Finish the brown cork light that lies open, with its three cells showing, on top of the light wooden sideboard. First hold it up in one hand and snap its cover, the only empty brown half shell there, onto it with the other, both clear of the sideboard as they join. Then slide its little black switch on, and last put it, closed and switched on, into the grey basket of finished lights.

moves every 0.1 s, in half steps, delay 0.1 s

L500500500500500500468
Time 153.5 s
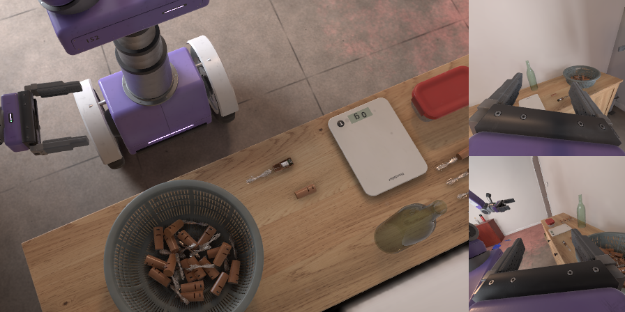C570 R435708348598507520519508402094e369652389 L545693432503507400405532499094e496631489

L501508492502498502500
L500518478504498502500
L500532458506496505500
L501546442507492507500
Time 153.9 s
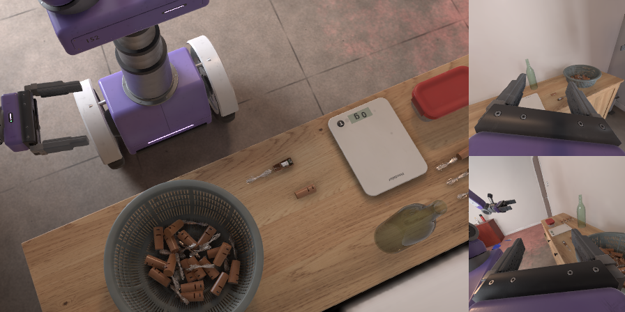C570 R435708348598507520519508402094e369652389 L545697427505509401405530498066e497632488

L500556432509490509500
L499564424513490509500
L500568418513488509500
L500568416513488509500
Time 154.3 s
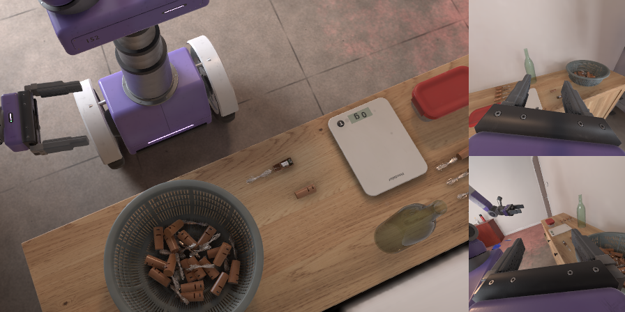C570 R435708348598507520519508402094e368652389 L545710411511518402403524493062e506635487

L498570419513488511500
L497574421515486511500
L493578425515486511500
L491578427515486511500
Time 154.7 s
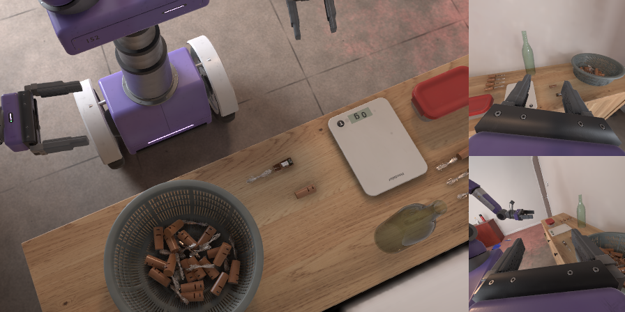C570 R435708348598507520519508402094e368652389 L544726394518528406402517486062e520642480

L489580429515486511500
L484582432517486512500
L482584434517486512500
L482586436517486512500
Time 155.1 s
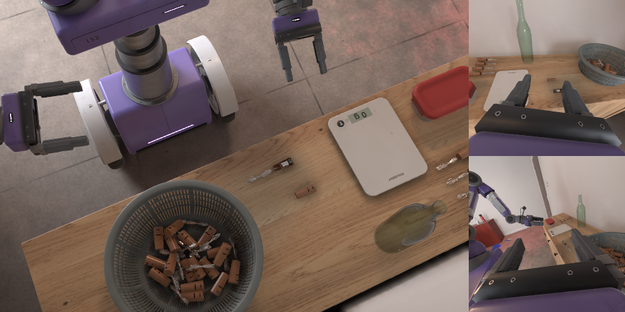C570 R435708348598507520519508402094e368652389 L541744379524541412403510478062e531653465

L483576448515486511500e505538404
L485558464511490509500e464508394
L488542473507492507500e432492385
L490538473508492505500e415494383
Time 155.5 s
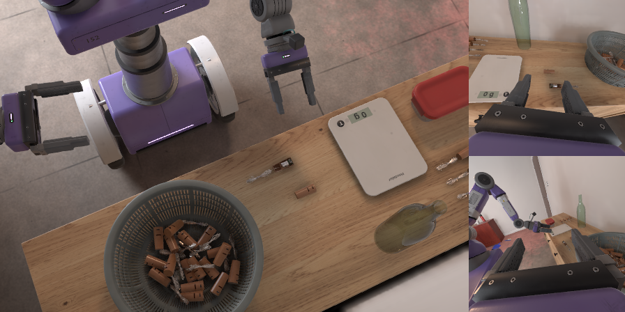C570 R435708348598507520519508402094e368652389 L538756371527549417404506472062e530658449

L490538473508492505500e399504382
L489546471509492507500e373520376
L487548465509490507500e355538376
L487548463509490507500e351558392
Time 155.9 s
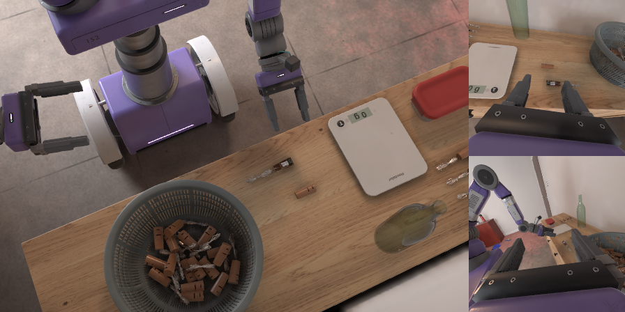C570 R435708348598507520519508402094e368652389 L535767364529557423406503467062e501661417

L487550465509490507500e365568415
L487550465509490507500e389572439
L489544471508492505500e425560461
L490534479506494505500e456540478
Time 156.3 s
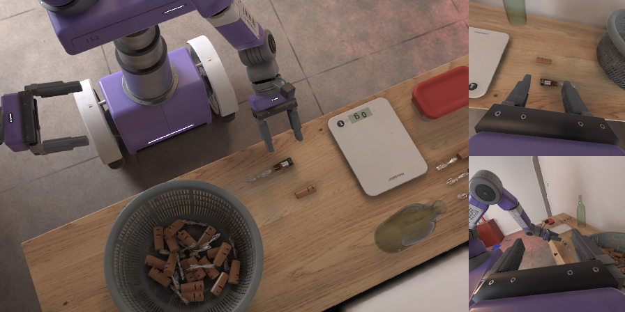C570 R435708348598507520519508402094e369652389 L532777356531563428408500461062e478675403

L495520489504496502500e479520490
Le492508497
hold
hold
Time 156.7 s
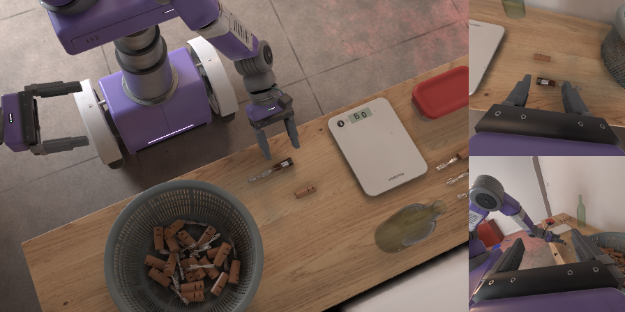C570 R435708348598507520519508402094e368652389 L532779355531564430409500460062e475678402

L500510496e491516493
L501522490e479536486
L503530484e471548483
L505532484500498500500e469554485
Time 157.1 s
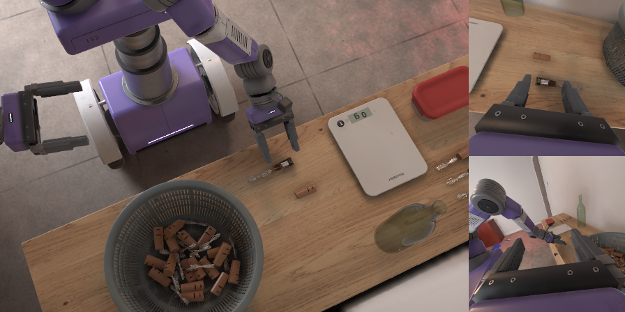C570 R435708348598507520519508402094e369652389 L532783353531564430408500460062e471684400

L505526490e471546489
L503520494e479536492
L503512494500500500500e484528495
L500510496e488520497
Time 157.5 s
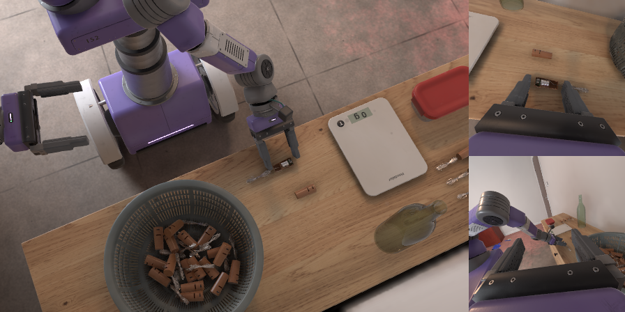C570 R435708348598507520519508402094e369652389 L533788351532564430409500459062e467691398

L500506498e490510499
hold
hold
L500500500500500500460
L500500500500500500460
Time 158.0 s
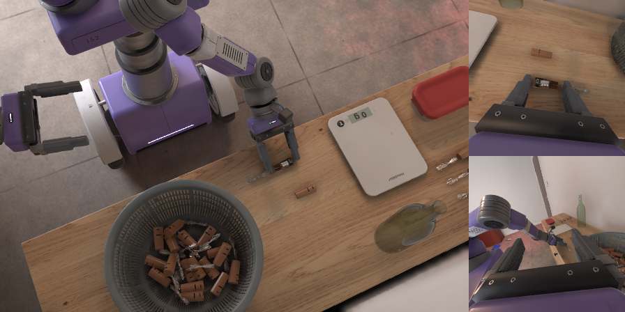C570 R435708348598507520519508402094e368652389 L533788350532564430409500459062e466694398

L500500500500500500460
hold
hold
L500500500500500500460
L500502500500500500490
